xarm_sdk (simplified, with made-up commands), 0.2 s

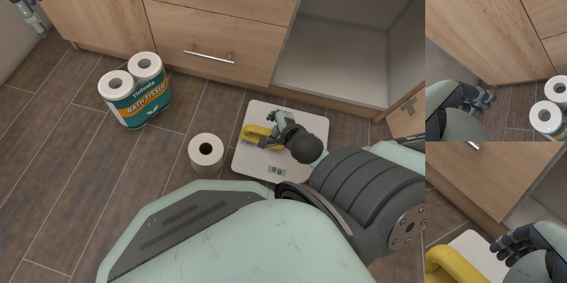R 322 -340 137, 30 13 -95, 76 -63 15, 52, tips 13 7 105, 18 71 106, 3 72 105, -10 72 102. L 524 52 523, -8 -16 -98, -100 3 7, 81, tips 13 10 103, 18 -89 104, 3 -89 105, -11 -90 102. Camera 105 -29 764, 37 -20 -91, -47 -88 0
right.set_servo_cartesian([321.9, -339.7, 137.5, 170.7, -16.4, 53.2])
right.set_gripper_position(544)
right.move_thumb(12.6, 7.4, 104.6)
right.move_index(17.6, 71.3, 105.6)
right.move_middle(3.4, 71.7, 105.3)
right.move_ring(-10.4, 72.3, 102.2)
left.set_servo_cartesian([524.1, 51.8, 523.3, 175.6, -9.3, -90.8])
left.set_gripper_position(850)
left.move_thumb(12.6, 10.3, 103.3)
left.move_index(17.8, -89.0, 104.3)
left.move_middle(3.4, -89.5, 105.3)
left.move_ring(-10.6, -90.1, 102.1)

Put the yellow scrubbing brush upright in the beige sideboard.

right.set_servo_cartesian([327.1, -338.5, 117.9, 170.8, -16.4, 52.6])
right.set_gripper_position(451)
right.move_thumb(12.6, 12.3, 104.6)
right.move_index(17.6, 67.4, 105.6)
right.move_middle(3.4, 66.8, 105.3)
right.move_ring(-10.4, 67.3, 102.3)
left.set_servo_cartesian([524.1, 51.5, 523.3, 175.6, -9.3, -90.8])
